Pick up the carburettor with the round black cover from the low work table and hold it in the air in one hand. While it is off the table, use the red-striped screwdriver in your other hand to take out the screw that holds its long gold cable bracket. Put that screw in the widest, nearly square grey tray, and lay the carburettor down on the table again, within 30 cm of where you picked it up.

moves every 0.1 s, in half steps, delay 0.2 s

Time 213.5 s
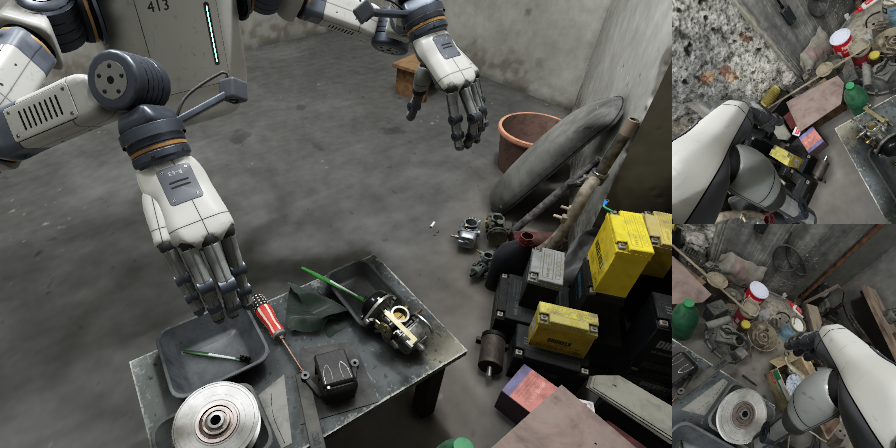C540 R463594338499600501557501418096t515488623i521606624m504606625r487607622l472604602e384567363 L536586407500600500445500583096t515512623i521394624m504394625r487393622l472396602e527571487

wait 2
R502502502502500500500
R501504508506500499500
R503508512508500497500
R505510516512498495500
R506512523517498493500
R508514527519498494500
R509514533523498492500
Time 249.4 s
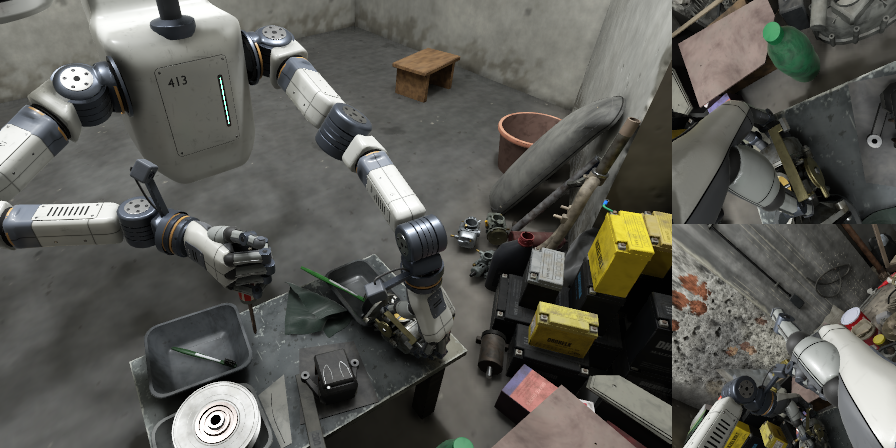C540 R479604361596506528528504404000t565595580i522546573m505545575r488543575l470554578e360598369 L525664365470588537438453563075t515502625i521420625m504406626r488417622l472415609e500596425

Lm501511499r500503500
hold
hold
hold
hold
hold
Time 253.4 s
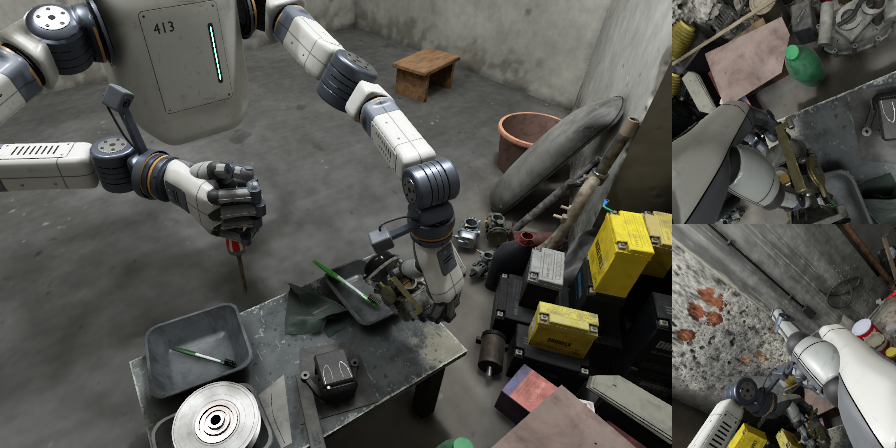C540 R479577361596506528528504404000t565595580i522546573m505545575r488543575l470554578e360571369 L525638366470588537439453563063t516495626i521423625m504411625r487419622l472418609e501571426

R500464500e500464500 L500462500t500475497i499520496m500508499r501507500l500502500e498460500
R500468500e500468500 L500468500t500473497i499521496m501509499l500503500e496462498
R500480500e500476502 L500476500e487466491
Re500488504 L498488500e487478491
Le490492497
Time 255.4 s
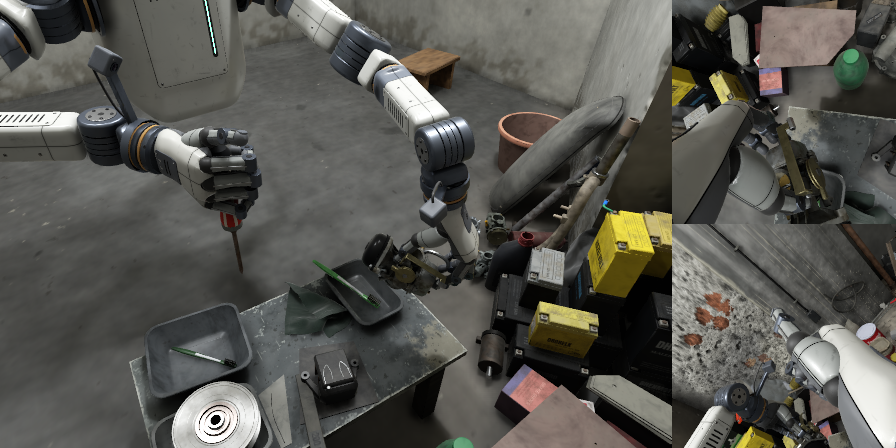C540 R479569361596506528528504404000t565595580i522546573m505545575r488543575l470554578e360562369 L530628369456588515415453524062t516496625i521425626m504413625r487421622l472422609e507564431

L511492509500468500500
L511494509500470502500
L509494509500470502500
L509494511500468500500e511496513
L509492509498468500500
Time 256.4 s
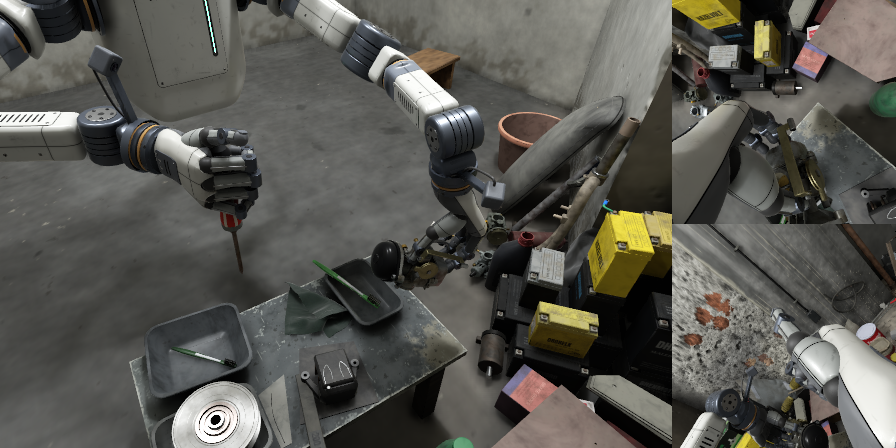C540 R479569361596506528528504404000t565595580i522546573m505545575r488543575l470554578e360562369 L536626372455588485417453471062t514496625i521425626m504413625r487421622l472422609e512565437

L509494507498468502500
L509492509498472502500
L505494507500484500500
L500496502500494500500
hold
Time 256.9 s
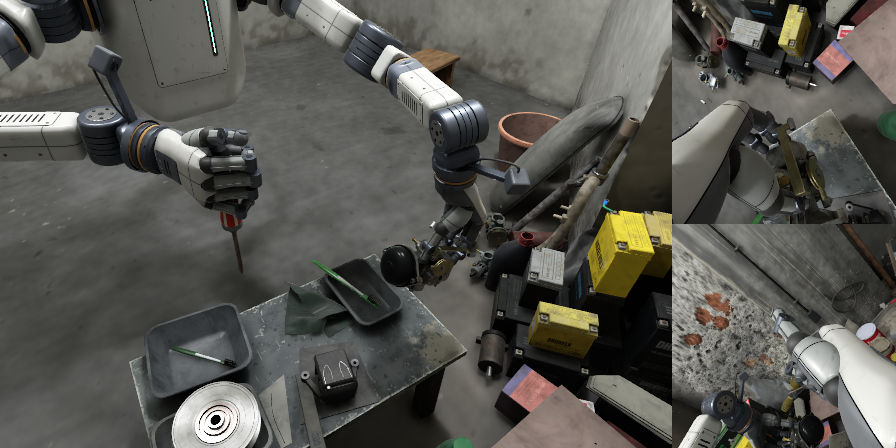C540 R479569361596506528528504404000t565595580i522546573m505545575r488543575l470554578e360562369 L538625374461588473426453451062t515496625i521425626m504413625r487421622l472422609e513565438

hold
L502498500
R498506500e500506500 L502504500e502504500
R498518500e500518500 L500516500e502516502
R500532500e500532500 L500528500e502532502
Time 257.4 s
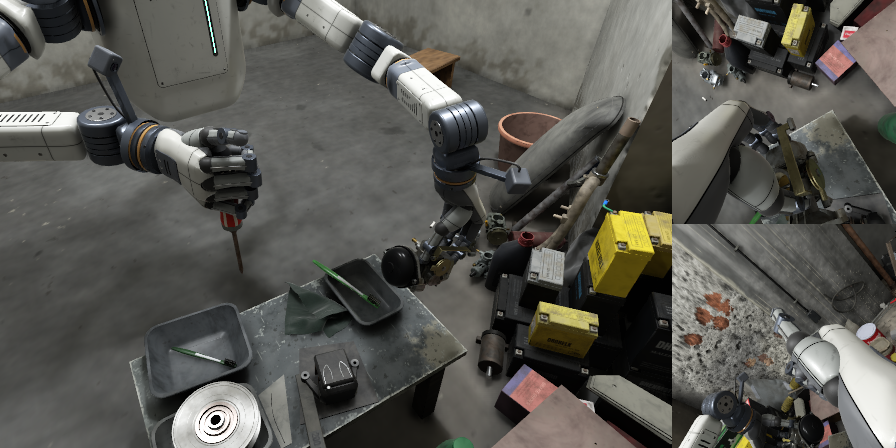C540 R479569361596506528528504404000t565595580i522546573m505545575r488543575l470554578e360562369 L538625374461588473427453451062t515496625i521425626m504413625r487421622l472422609e513566438

R500542500e500542500 L500540500e500540500
R500554500e500550502 L500550500e498546500
R500552500e500548502 L500548500e498546500
R500546500e500546500 L500544500e500542500
R500542502e500542500 L500540500e502540500
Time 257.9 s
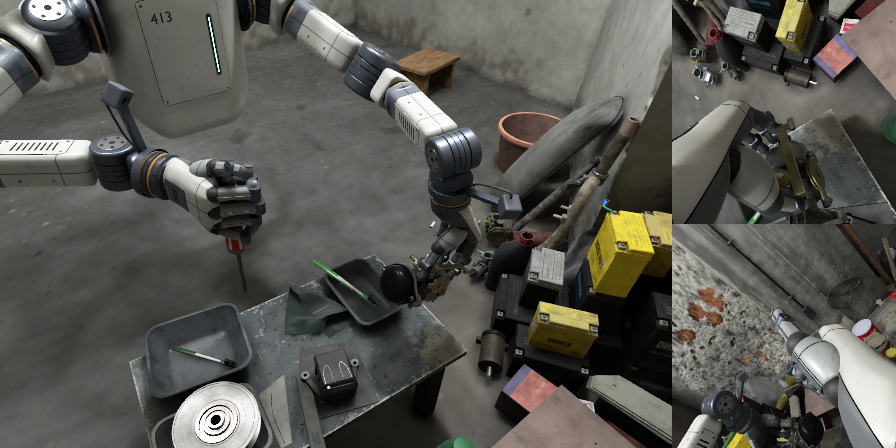C540 R479581361596506528528504404000t565595580i522546573m505545575r488543575l470554578e360574370 L538638374461588473427453451062t515496625i521425626m504413625r487421622l472422609e513577438

R500540502e500540500 L502536500e502540502
R500538500e500540500 L502534500e502540502
R500540500e500540500 L500538500e500542500
R500544500e500540500 L500540500e500542500
R500542500e500540500 L500538500e502540500
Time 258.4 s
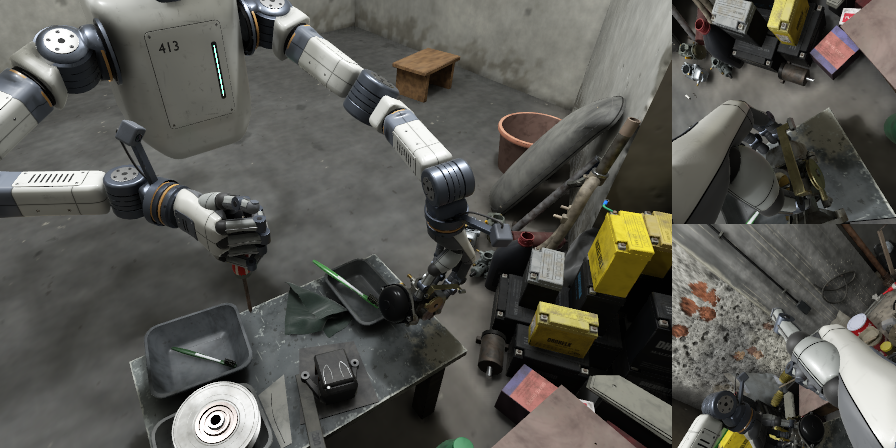C540 R479592361596506528528504404000t565595580i522546573m505545575r488543575l470554578e360583370 L538648374461588473427453451062t515496625i521425626m504413625r487421622l472422609e513586438

R500540500e500542500 L502538500e502540502
R500538500e500540500 L502536500e502542502
R500530500e498534498 L500528500e504540504
R498514500 L500512500e504524502
Le502506502
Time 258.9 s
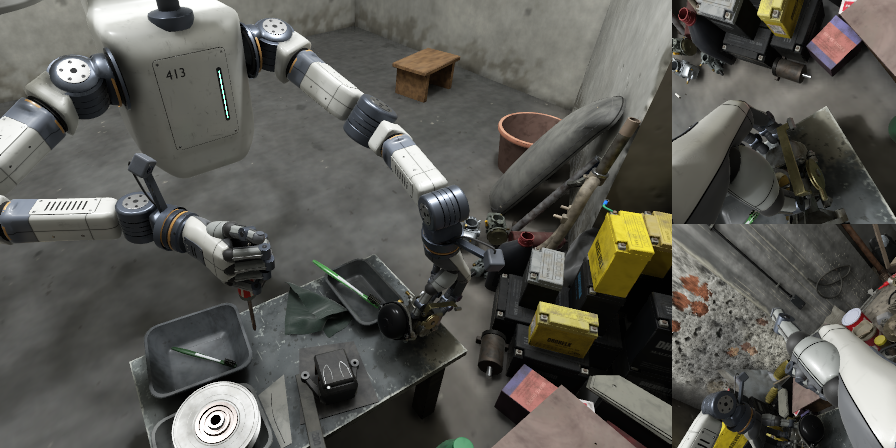C540 R479603361596506528528504404000t565595580i522546573m505545575r488543575l470554578e360595370 L538659374461588473427453451062t515496625i521425626m504413625r487421622l472422609e513598438

R500500500
hold
hold
hold
L492496495507498493500
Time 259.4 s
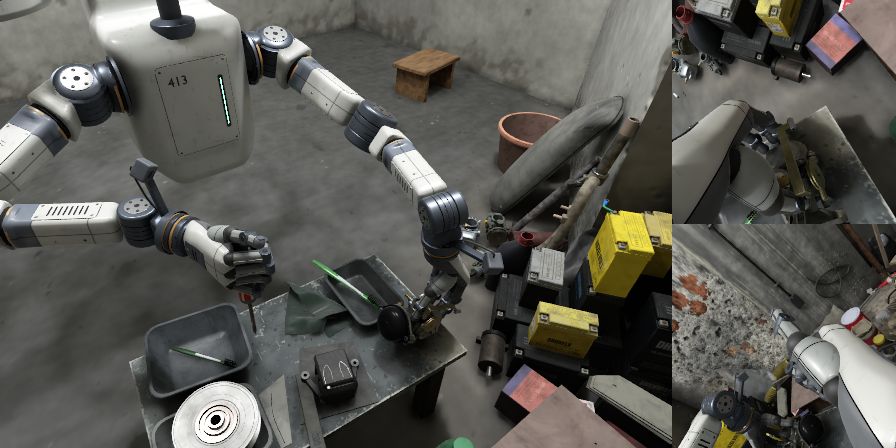C540 R479604361596506528528504404000t565595580i522546573m505545575r488543575l470554578e360597369 L538660374461588473427453451062t515496625i521425626m504413625r487421622l472422609e513601438

L485496491513496485500
L483494486514496479500
L485494491514498477500
L485496491514500477500
L485498491514500479500
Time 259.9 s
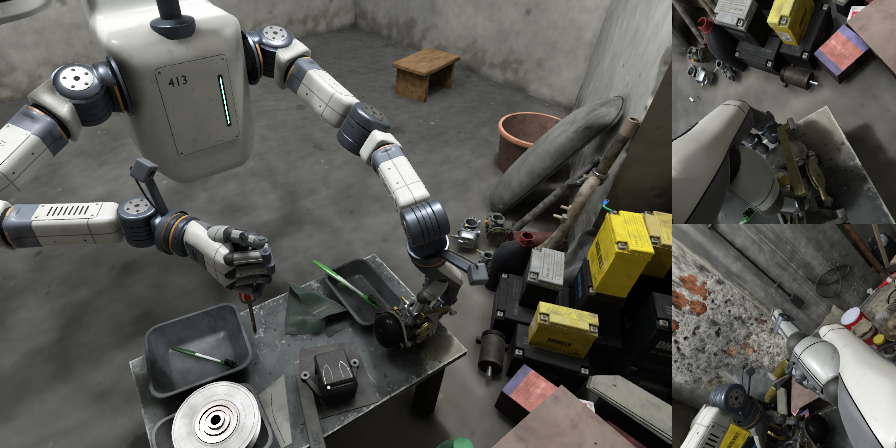C540 R479604361596506528528504404000t565595580i522546573m505545575r488543575l470554578e360597369 L535660372475595482422469445062t515496625i521425626m504413625r487421622l472422609e508600433

L485498491514500479500
L487498493512500481500
L490498495507500487500
L494498497505500492500
L496498498502500496500
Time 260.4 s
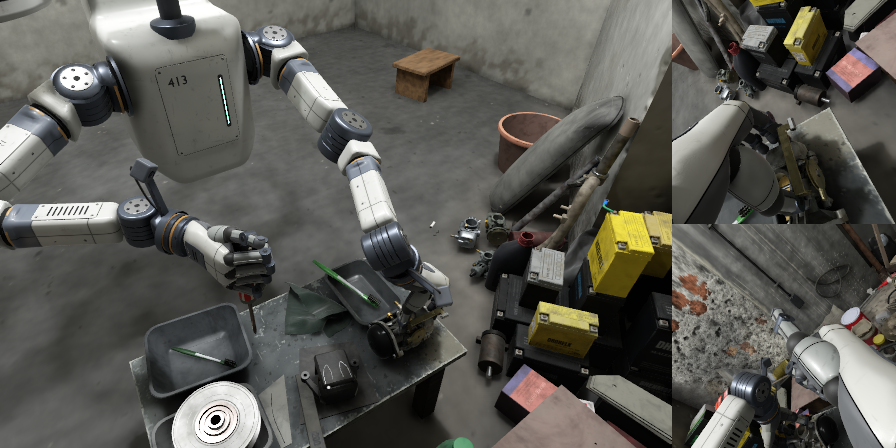C540 R479604361596506528528504404000t565595580i522546573m505545575r488543575l470554578e360597369 L532660371494600492418491443062t515496625i521425626m504413625r487421622l472422609e499599426

Lt501471497m500506500r501507499
hold
hold
L500498500
L500502500500500500500t500478499i500514497m500505500r501505500
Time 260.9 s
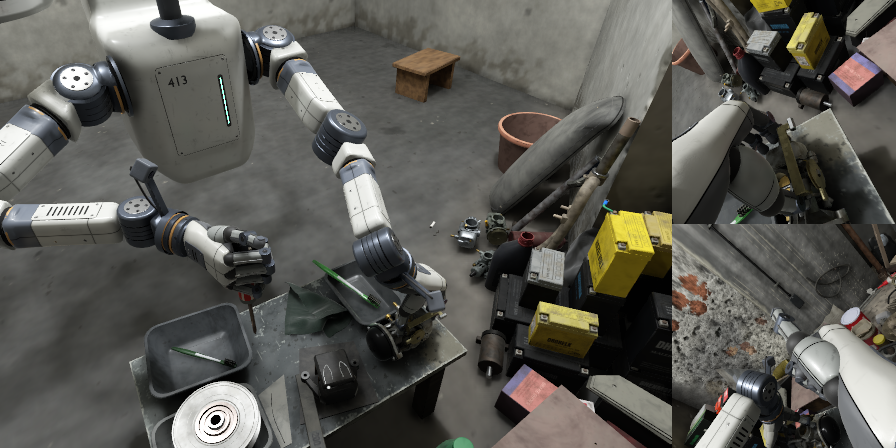C540 R479604361596506528528504404000t565595580i522546573m505545575r488543575l470554578e360597369 L532661370496600494418493443062t515496625i520425626m503413625r487421622l472422609e498599425

Lt500493500i500505499m500502500r500502500
Lt500501500i500499500m500499500r500499500l500499500
Lt500503500i500497500m500496500r500497500l500496500
Lt500504500i500495500m500494500r500494500l500495500
Lt500510500i500480499m500489500r500482500l500482497
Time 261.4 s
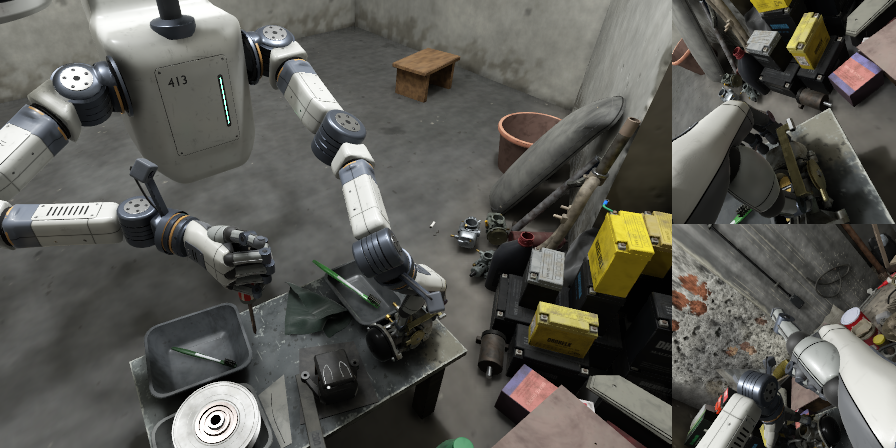C540 R479604361596506528528504404000t565595580i522546573m505545575r488543575l470554578e360597369 L532661370496600494418493443066t516499624i521423626m503413626r487421622l472421609e497599425

Lt500510499i500476498r500483499
Lt500507499i500483499
Lt499504499i500496500m501499500l500496498
Lt500503499
Lt499503499
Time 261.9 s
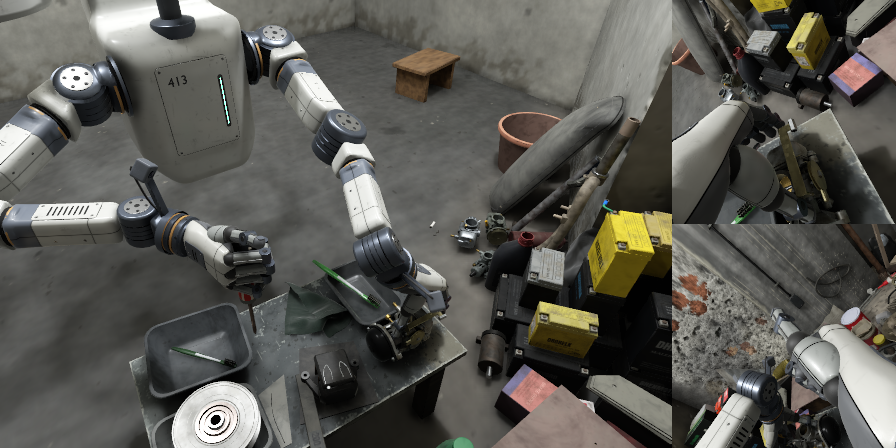C540 R479604361596506528528504404000t565595580i522546573m505545575r488543575l470554578e360598369 L532661370496600494418493443092t516508624i521400625m503402626r487402621l472403606e498599425

Ll500498499
hold
hold
L504504496499510506500t500502499
L509506495499520514500
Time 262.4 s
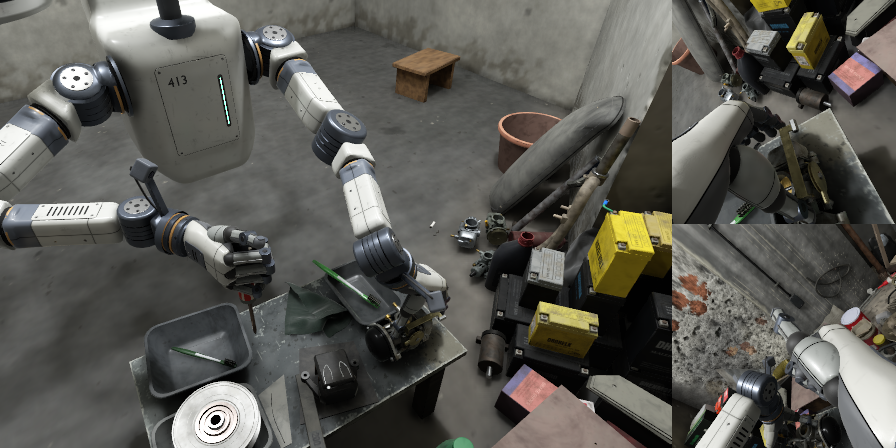C540 R479604361596506528528504404000t565595580i522546573m505545575r488543575l470554578e360598369 L532661370496600493418493443092t515509624i521402625m504402626r487402621l473404606e498599425

L508510499494514518500t500501499
L504512500490504519500
L502512502488500519500t500498500
L502512502488500519500t501497501
L502512500488500517500t501495501
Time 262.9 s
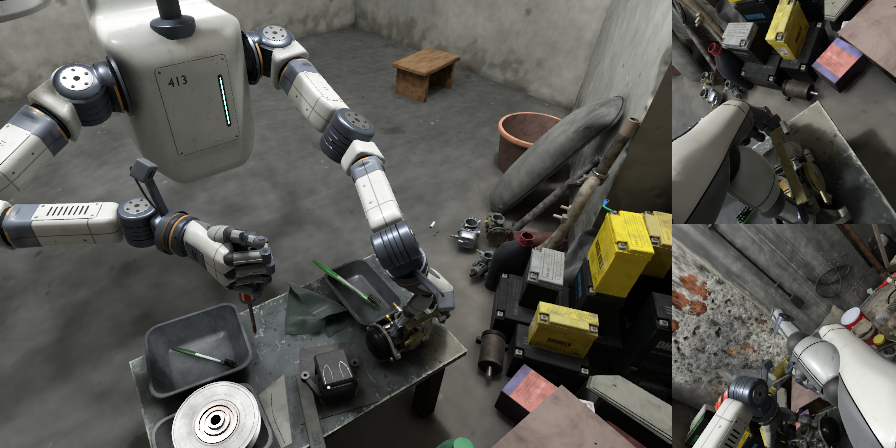C540 R479604361596506528528504404000t565595580i522546573m505545575r488543575l470554578e360598369 L533663370481598490415478451094t515511623i521402625m504402626r487402621l473403606e501600427

L500510500491500515500t501494501
L502506502495500510500
Lt501496501
L502504502
hold
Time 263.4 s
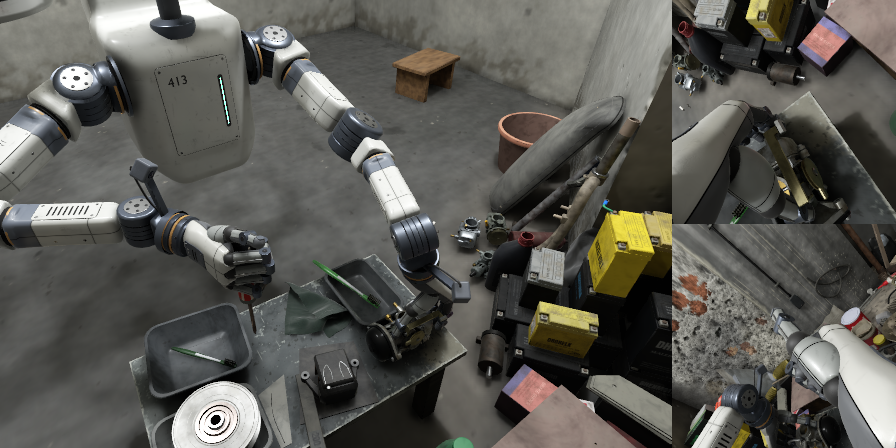C540 R479604361596506528528504404000t565595580i522546573m505545575r488543575l470554578e360597369 L532665369468593482419464454089t516506623i521402625m504402626r487402621l473403606e505601431

hold
Lt500493503i500505500m500504500r501506500l500505502
Lt499495502
Lt500496501i500505500m500504500r500506500l500505502
Lt500498501i500504500m500504500r500506500l500506501
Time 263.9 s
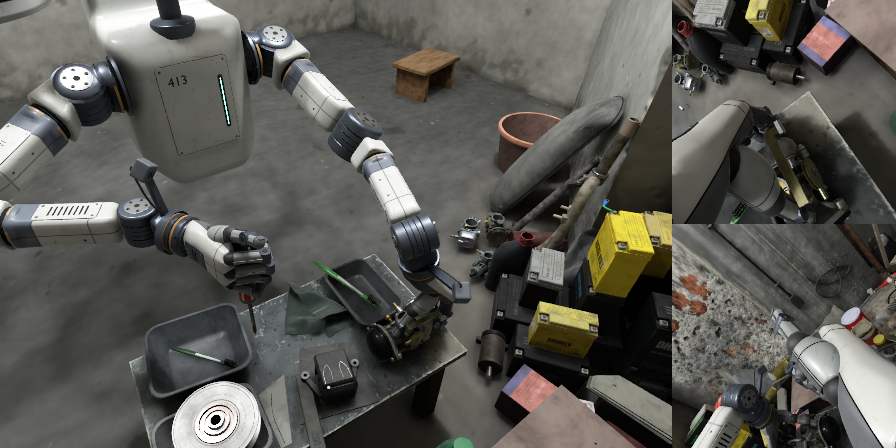C540 R479604361596506528528504404000t565595580i522546573m505545575r488543575l470554578e360598369 L532665369468593482419463454089t515509624i521406625m504405626r488406621l473408608e505601431

Li500505500m500504500r500506500l500504500
Li500505500m500505500r500506500l500503500
Lt501500500i500505500m500500499r500506500l499499499
Li500505500m500499500r500505500l499497498
Lt500499500i500505500r500505500
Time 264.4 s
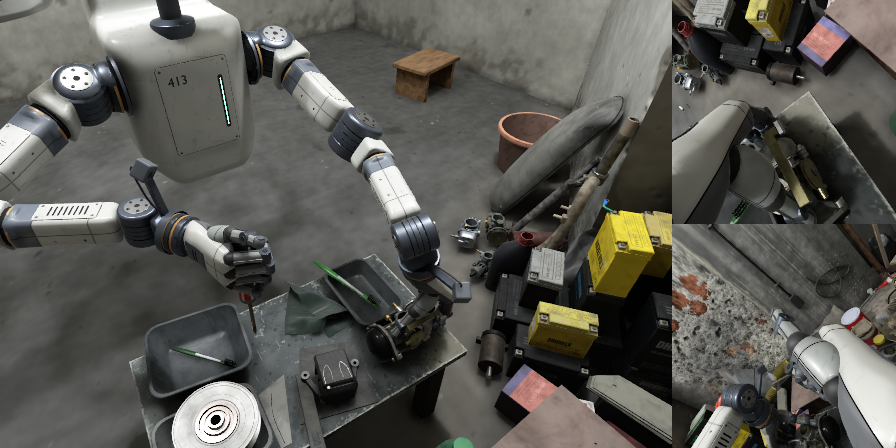C540 R479604361596506528528504404000t565595580i522546573m505545575r488543575l470554578e360598369 L532665369468593482419463454087t515513623i521413625m504409626r488415621l474418611e505601431

Li500505500r500505500l499492498
Li500505500r500505500
Li500505500r500505500
Lt500485504i500503500m500502500r500497500
Li500502500
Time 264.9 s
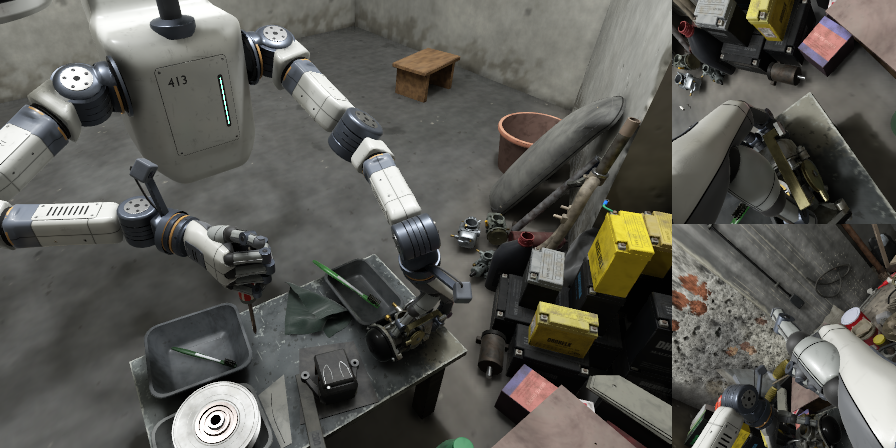C540 R479604361596506528528504404000t565595580i522546573m505545575r488543575l470554578e360598369 L533665369469593482419464454086t515514622i521419626m504408626r488421621l473410609e505601431

Li500502500r500497500
Lt500489502i500505499r500502500
Lm500502500r500501500
Li500506500m500503500
Lt500490502i500507500r500501500
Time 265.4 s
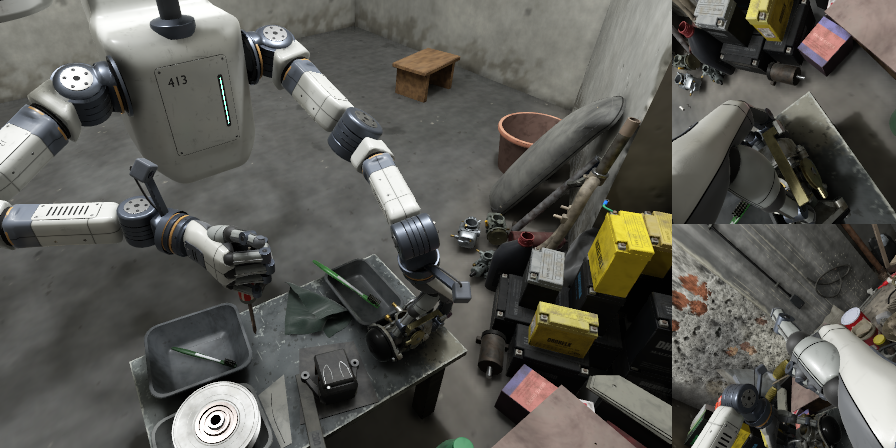C540 R479604361596506528528504404000t565595580i522546573m505545575r488543575l470554578e360598369 L532665369469593482419464454080t515508624i521417625m504408626r488418621l472410609e505601431

Lt500489502m500503499
Lt499488502i500508499r500502500
Lt499486502i500509499m500503499
Lt499486502m500504500r500502500
Lt500485502i500510499r500502500
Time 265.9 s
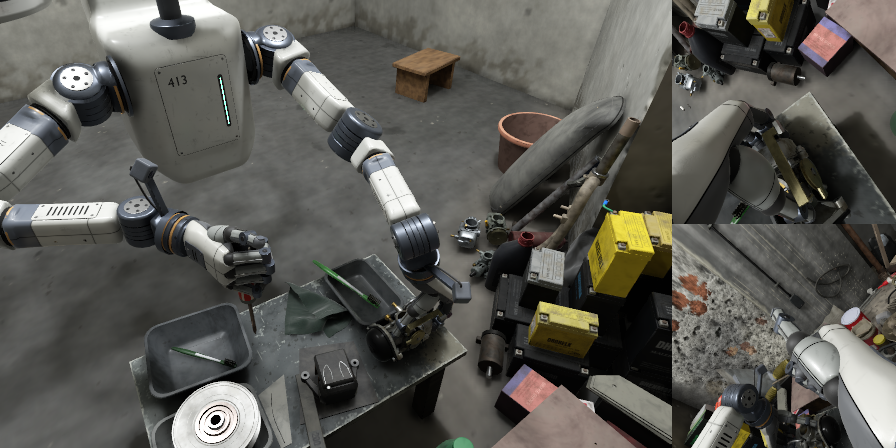C540 R479604361596506528528504404000t565595580i522546573m505545575r488543575l470554578e360598369 L532665369469593482419464454078t515507624i521418625m504409625r488418621l472410609e505601431

L500504502500500500500t500484502m500504500r500503500
Lt500484503i500511499m500504500
Lt499483503i500512499m500505500
Lt499482503
Lt499479503l500501500
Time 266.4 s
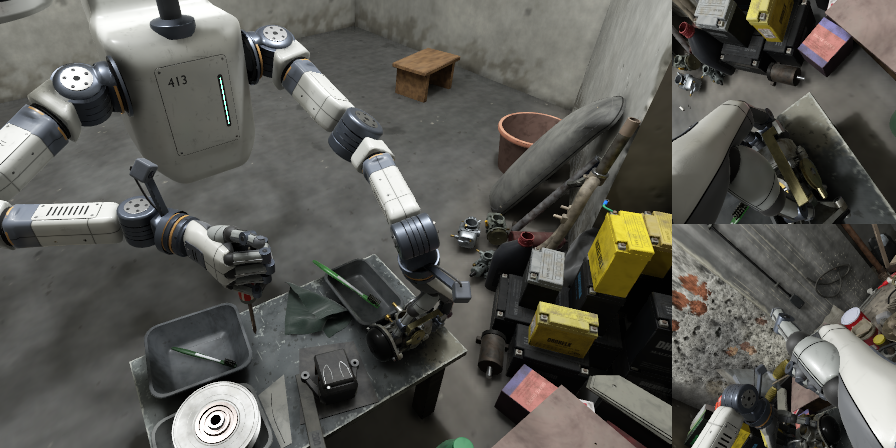C540 R479604361596506528528504404000t565595580i522546573m505545575r488543575l470554578e360598369 L532665369469593482419464454077t515506624i521419625m504410625r488419621l472410609e505601431

Lt499478503i499513499m500505500
Lt499477502i499514498m500506499r500504500
Lt499476502i499515498l500502500
Lt500476502m500507499
Lt499476502i500516498m500507500r500505500
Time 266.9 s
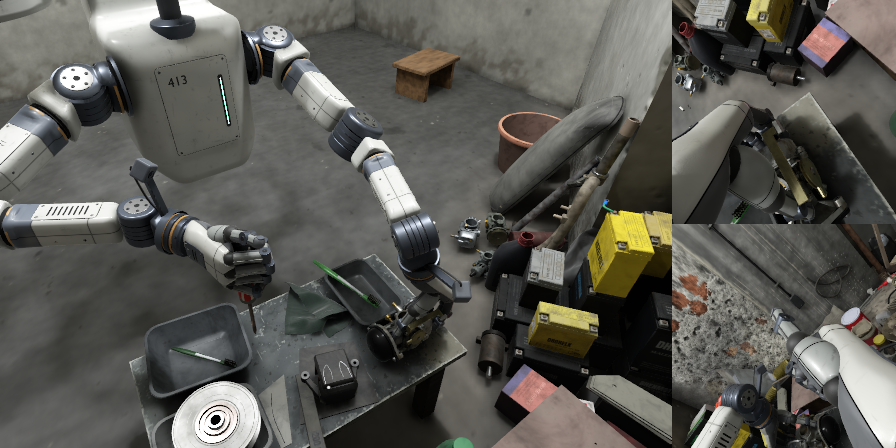C540 R479604361596506528528504404000t565595580i522546573m505545575r488543575l470554578e360598369 L532665369469593482419464454075t515504625i521419625m504410625r487418622l473411609e505601431

Lt499475502i500517498m500508500l500502500
Lt499474502r501506499
Lt499473501i499518497
Lt499471501m500509499l500502500
Lt499470501i499519497
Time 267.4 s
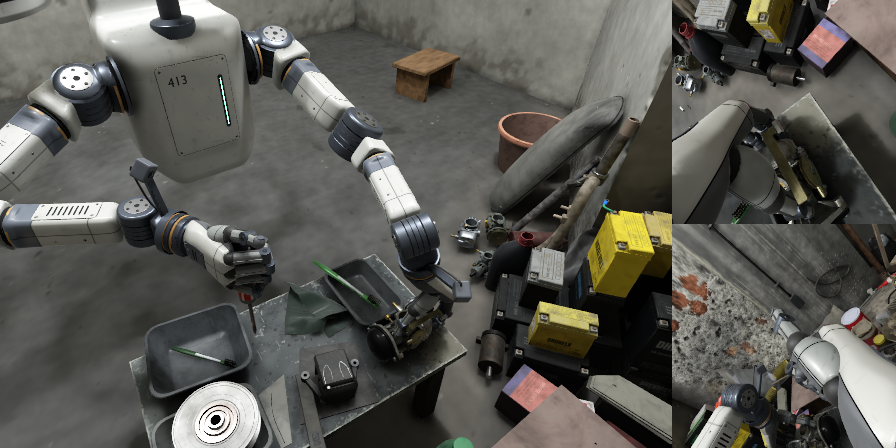C540 R479604361596506528528504404000t565595580i522546573m505545575r488543575l470554578e360598369 L532664369469593482419464454073t515503625i521419625m505410626r488418621l473415609e505601431

Li500519497
Lt499472501l500502500
hold
Ll500501500
Ll500499500
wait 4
Ll500501500
hold
hold
Ll500499500
Lt499473501
hold
Ll500501500
Ll500501500
hold
Ll500499500
hold
hold
Ll500501500
hold
Lr500506500
Ll500499500
hold
L500500502
L498496502t499474501l500501500
L498492502r500505499
L500488500t499474501
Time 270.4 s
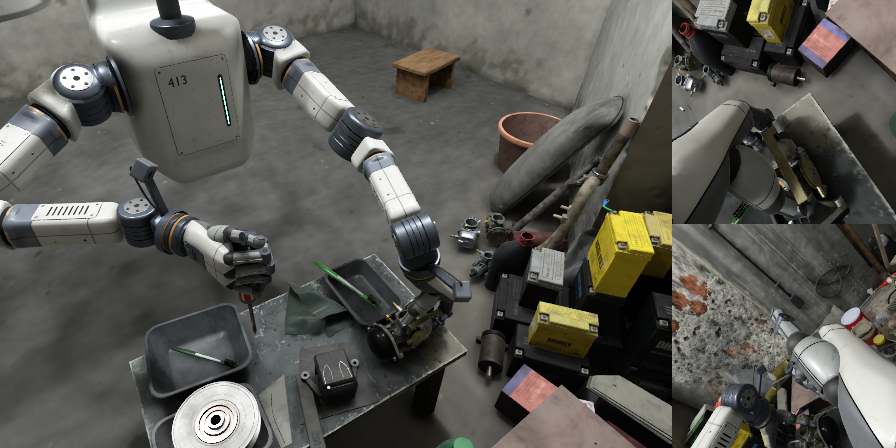C540 R479604361596506528528504404000t565595580i522546573m505545575r488543575l470554578e360598369 L533664369469593482419464454073t515502625i521419625m505410626r488419622l472417609e506601431

L502482500r500504500l500499500
L502482498r500503500
hold
L500494500r500504499l500501500
Lt501475501
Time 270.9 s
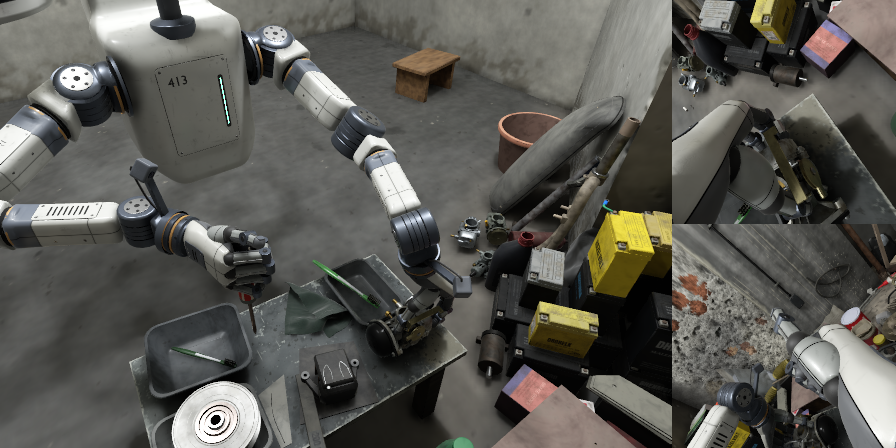C540 R479604361596506528528504404000t565595580i522546573m505545575r488543575l470554578e360597369 L532662370469593482419464454072t514501625i521419625m505410626r488419622l472417609e507601432

L500496500
Ll500499500
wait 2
Lt501475501l501500500
hold
Ll500501500
Lt501475501
hold
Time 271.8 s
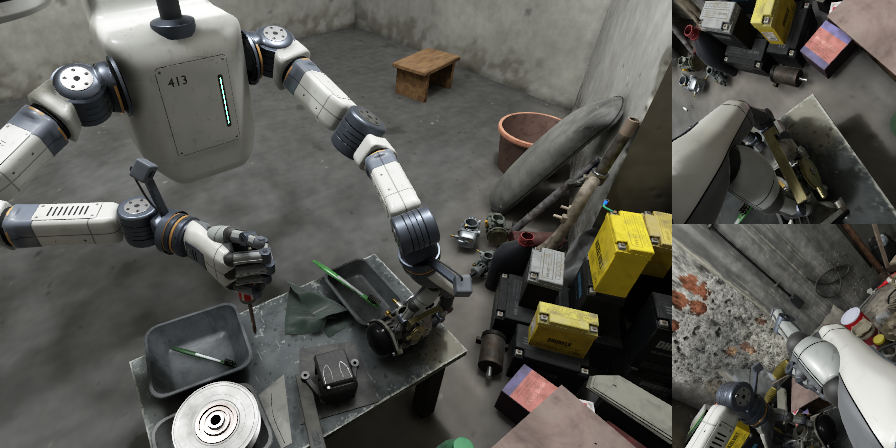C540 R479604361596506528528504404000t565595580i522546573m505545575r488543575l470554578e360597369 L532662369469593482419464454072t515501625i521419625m505410626r487419622l472417609e507601432

Ll500499500
hold
Lt501475501r500503500
Ll500501500
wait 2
Ll500499500
Lr501504500
Lt502475501
Ll500501500
Lr500503500
Lr500502500
Ll500499500
Lt500475501r500503500
hold
Ll500501500
Lr500502500
R500498500 L500494500
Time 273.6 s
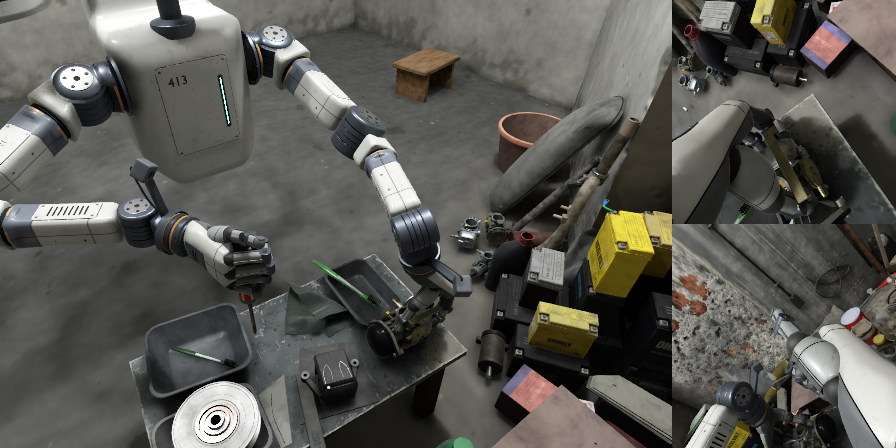C540 R479604361596506528528504404000t565595580i522546573m505545575r488543575l470554578e360598369 L532662369469593482419464454072t516501625i521419625m505410626r488419622l472418609e507601432

R500490500e500490500 L500488500t500474501l500499500e504484500
R500478500e500476500 L502474500r500503499e504472500
R500464500e500464500 L502462500i499519498e502462500
R498454500e500454498 L500452502l501501500e502458502
R498446500e500450498 L500444500i499519497e504454502
R500452500e500456498 L500450500i500520497e504456502
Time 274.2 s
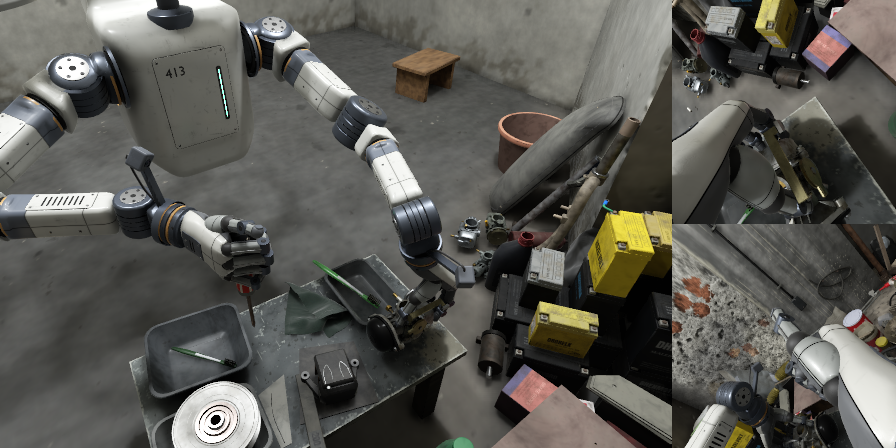C540 R479597361596506528528504404000t565595580i522546573m505545575r488543575l470554578e360590369 L532654369469593482419464454072t516500625i521418626m505409626r488419621l472417609e507593432

R500460500e500460500 L500456500i500520497e502460500
R500464502e500462500 L500460500l500499500e500462500
R500462502e500460500 L500458500e500460500
R500460500e500460500 L500458500t500475501e500458500
R500460500e500460500 L500456500l500501500e500458500
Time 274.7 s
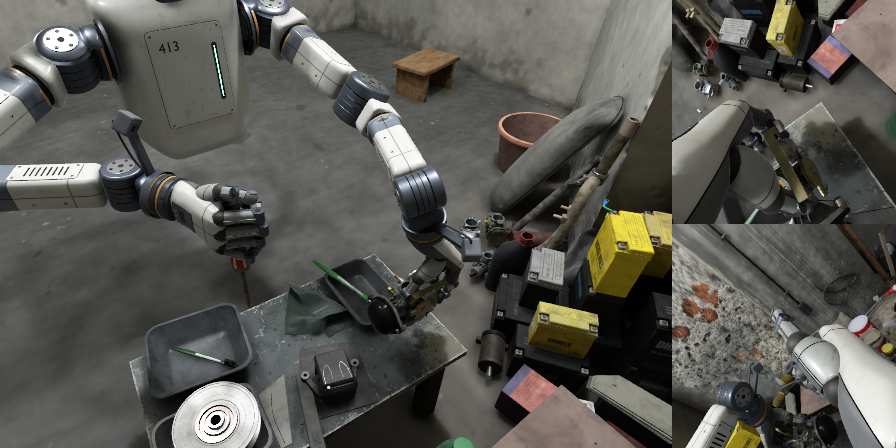C540 R479585361596506528528504404000t565595580i522546573m505545575r488543575l470554578e360579369 L532643369469593482419464454072t516500625i521418626m505409626r488419621l473417609e508582432

R500462500e500460500 L502458500r501503500e500460500
R500460500e500460500 L500458500e500460500
R500458500e500458500 L500458500t499475500l500499500e502458500
R500460500e500460500 L500458500e502458500
R500466500e500464500 L502462502e500462500
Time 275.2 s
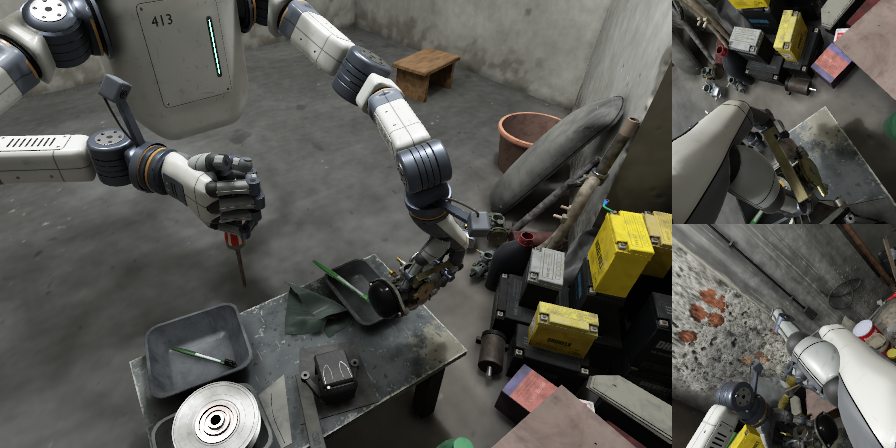C540 R479574361596506528528504404000t565595580i522546573m505545575r488543575l470554578e360568369 L532632369469593482419464454072t515500625i521418626m505409626r488419622l473418609e508571432

R500474500e500468502 L502468500t500475501r500504500l500501500e496464500
R500484500e500480502 L500482500e496476498
hold
Lm499510499r500503500l500499500
hold
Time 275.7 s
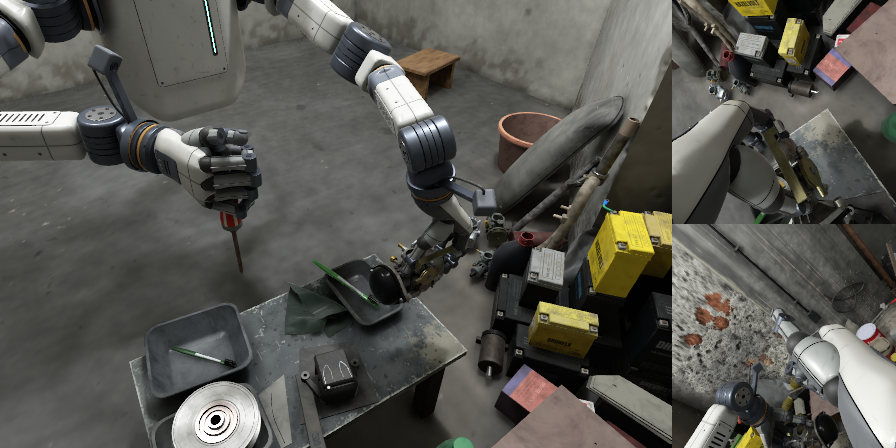C540 R479569361596506528528504404000t565595580i522546573m505545575r488543575l470554578e360562369 L532626370469593482419464454072t515500625i521418626m505409626r488419622l473418609e507564432

hold
L500494500l500501500
hold
hold
Ll500499500
hold
Lm500510499
Ll500501500
hold
hold
Ll500499500
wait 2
Ll500501500
hold
Li500519497
Ll500499500
Lt501474500
Li499520497
Ll500501500
hold
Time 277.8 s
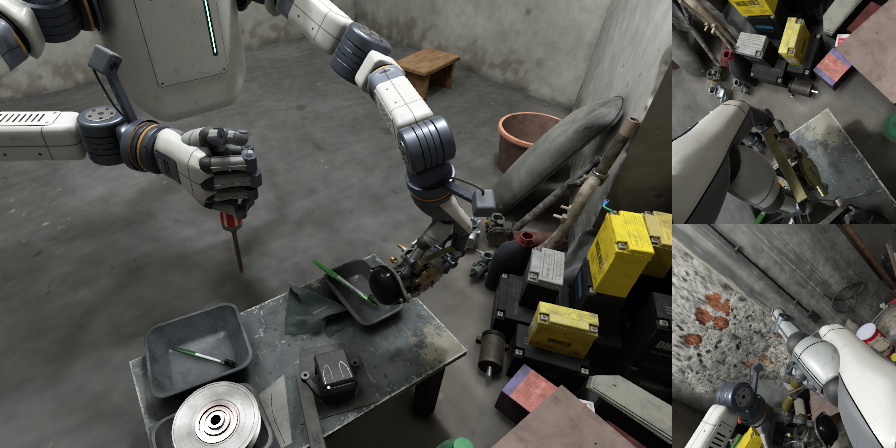C540 R479568361596506528528504404000t565595580i522546573m505545575r488543575l470554578e360562369 L532626369469593482419464454072t515499625i521418626m504409626r488418622l472417609e507564432

hold
Ll500499500
hold
hold
Ll501500500
Ll500501500
Lt500475500i500520497l500501500
hold
Ll500499500
hold
hold
Ll500501500
hold
hold
Ll500499500
Lt499475500
hold
Ll500501500
hold
hold
Ll500499500
hold
hold
Ll501501500
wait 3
Ll500499500
hold
hold
Ll500501500
Ll500501500
hold
Lt500475500
Ll500499500
hold
hold
Ll500501500
Ll500501500
hold
Ll500499500
R500498500500502500500 L498496502498500502500
R504496498500508500500 L490498505489496509500
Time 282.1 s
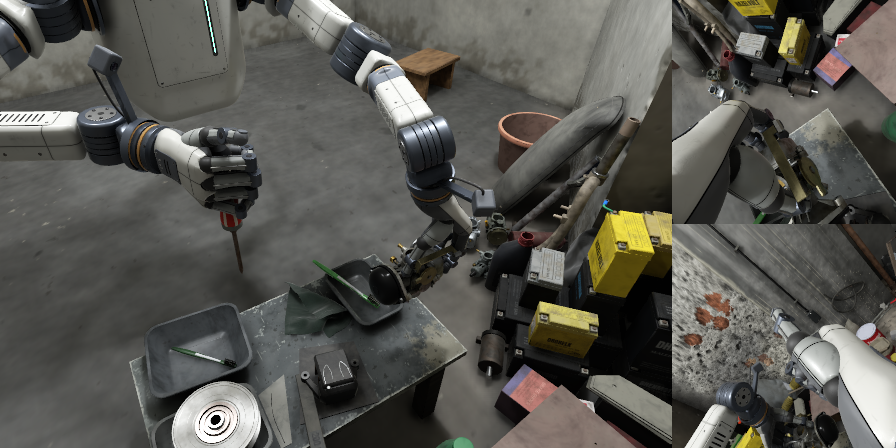C540 R479568361596506528528504404000t565595580i522546573m505545575r488543575l470554578e360562369 L532626369469593482419464454071t515498625i520417626m504408626r487418622l473418609e507564432

R509494495500514502500 L481502510480490516500l500501500
R511494493500518502500 L475502514476488520500l500501500
R511494493498518500500 L473500514476490520500
R511494493500518500500 L473500514474490520500
R511494493500518500500 L473500514474490522500l500499500
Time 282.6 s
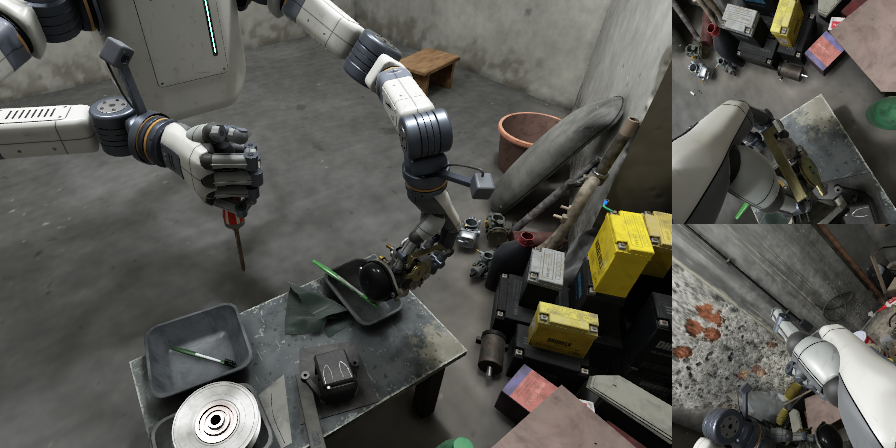C540 R481567359599506516515504401000t565595580i522546573m505545575r488543575l470554578e364563368 L526627371459584465428447455071t515498625i520417626m504408626r487418622l472418610e514572445

R511494493500518500500 L473502514476490522500
R511494493500518500500 L473502514476490520500
R512492495500518500500 L473504514474490520500l500501500
R512490495498518500500 L473504514474490520500l500501500
R514490495500518500500 L471504511476490522500e501520554
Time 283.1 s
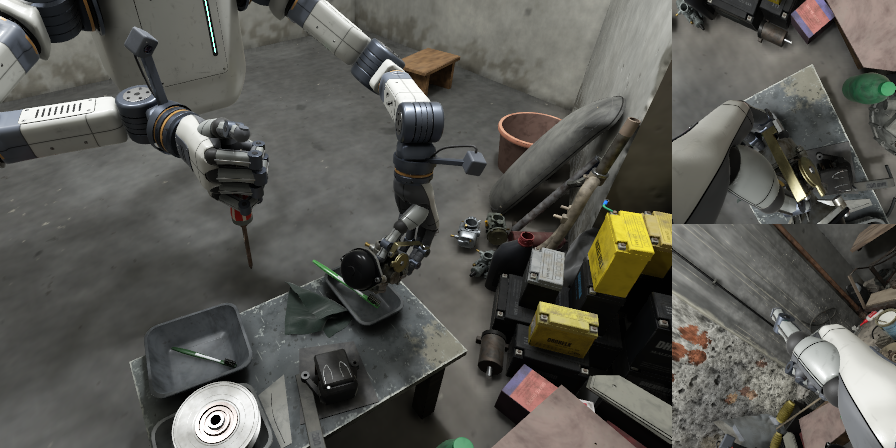C540 R484566357600506501500504400000t565595580i522546573m505545575r488543574l470554578e371565366 L519627374450567445443427463071t514498625i520417626m504408626r487418622l472417610e517579457

R514488497500518500500 L471502511476490522500l500499500
R516486501500518500500 L471504513476490520500
R518482506500518500500e550522506 L471506513476490520500m500511499r500504500
R521478512500516500500e557522509 L471506511474492520500l500501500
R524474518500516500500e566514508 L469504511474492520500t501476500l500501500
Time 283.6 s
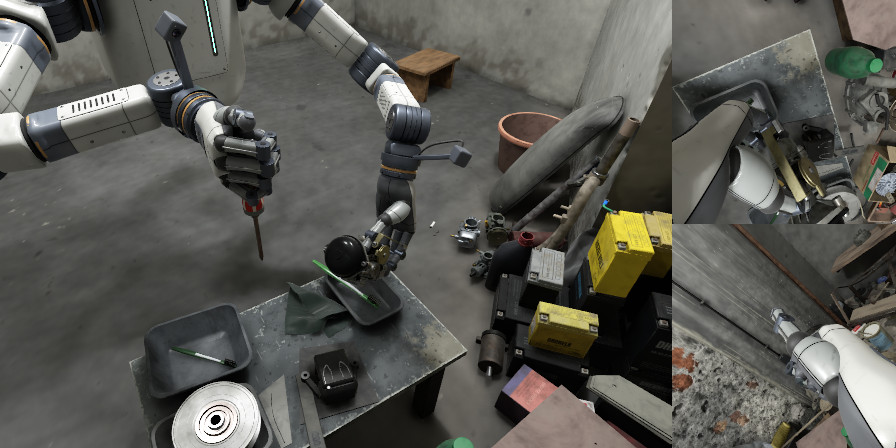C540 R488562356598506482482504402000t565595580i522546573m505545575r488543574l470554578e385570366 L510628377446540426463410478071t514498625i520417626m504408626r487418622l472417610e515586475

R526470526498514500500e567514512 L469506513476490520500i501520497
R525468530500512500500e568520520 L469504511476490522500l500499500
R525470532500510500500e566522526 L471506511476490520500
R527474535500508500500e566522530 L469506511474490520500t502476500
R529480537500508500500e565522536 L467506511474490520500l500501500
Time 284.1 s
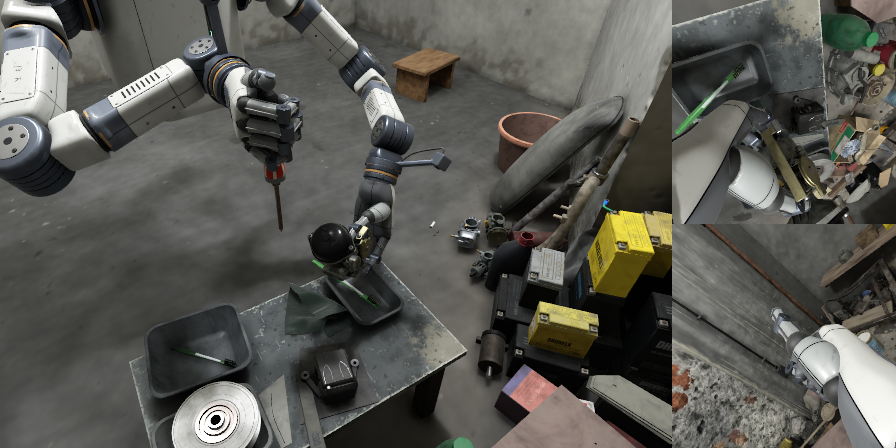C540 R494555361595506471471504404000t565595580i522546573m505545575r488543574l470554578e399573369 L503629380448514416481402496070t514498625i521417626m504408627r487417622l472418610e511591485

R531488539500508500500e563520540 L467506509476490520500l500501500
R530494541500506500500 L467504509476490520500
R528498541500506500500e550494525 L469506509474490520500i499520497
R528498541498506500500e548488522 L467508511474490520500l500499500
R528498541500504500500e546488526 L469506509478490520500
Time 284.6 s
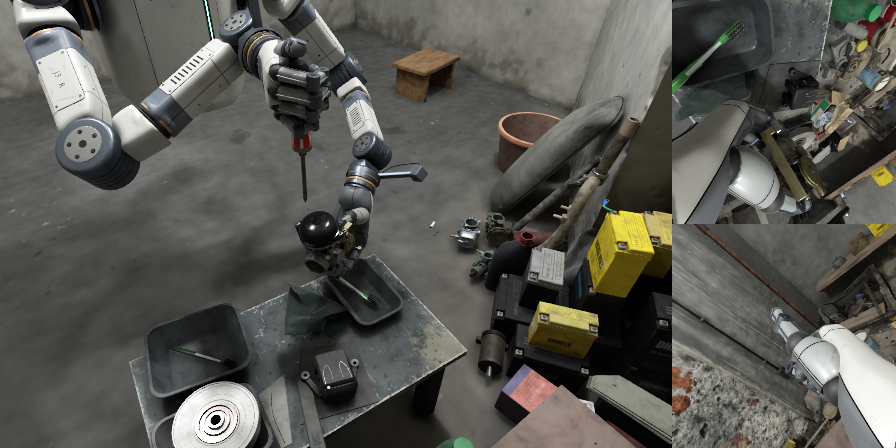C540 R502552371593506465464504407000t565595580i522546573m505545575r488543574l470554578e416578378 L494630382457485411499402517070t515497625i521417626m504408627r487417622l472418610e502597494

R528502543500504500500e544484524 L479502506487494513500
R528508541500504500500e541476518 Ll501500500
R523518534500504500500e531482515
R516530526e519496516
R509542515e503512512
